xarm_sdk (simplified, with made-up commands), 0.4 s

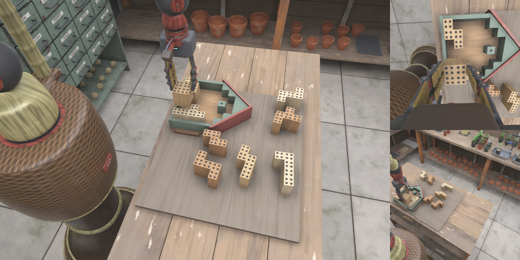R 417 236 1024, 0 0 -100, 100 -9 0, 52. Base. Camera 605 -425 1646, -15 60 -78, 98 16 -6
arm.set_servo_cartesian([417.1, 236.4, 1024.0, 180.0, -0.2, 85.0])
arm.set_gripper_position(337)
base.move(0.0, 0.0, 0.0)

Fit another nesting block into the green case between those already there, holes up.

arm.set_servo_cartesian([416.9, 236.7, 1007.0, 179.9, -0.2, 85.0])
arm.set_gripper_position(275)
base.move(0.1, 0.0, 0.0)
